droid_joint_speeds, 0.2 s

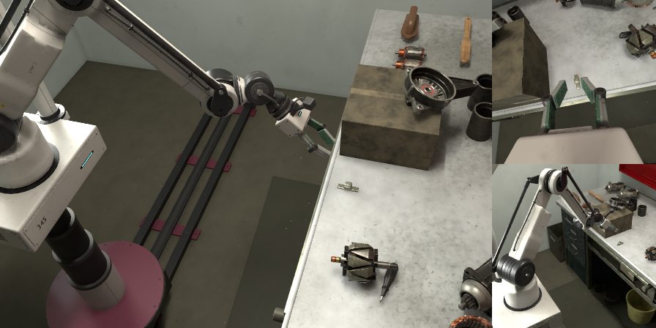R joints -25 46 145 -25 49 39, 809 277 164, 73 -1 -68, -6 -100 -5, 31. Torso joints 438. Camera 966 -586 1107, -28 60 -75, 94 32 -10

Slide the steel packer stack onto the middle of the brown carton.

[0.02, 0.20, 0.00, 0.00, -0.01, -0.10, 0.75, 0.000]
